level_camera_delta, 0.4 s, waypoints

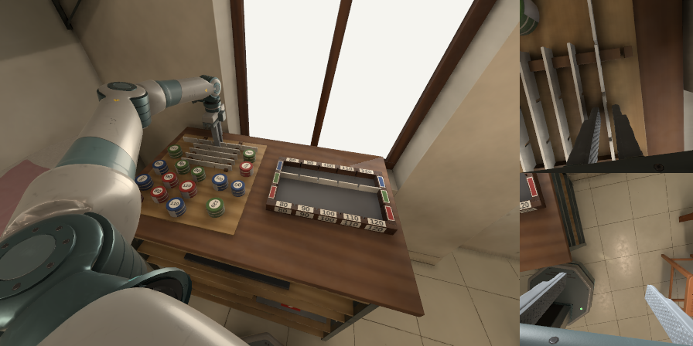R 517 293 67, 0 100 0, 82 0 -57, 128. L -191 547 776, 0 100 0, 24 0 97, 20. Base. Head 35 43. Camera 576, 0 69 72, 100 0 0

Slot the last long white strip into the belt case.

R500500500500500500500 L500500500500500500480 B500500500
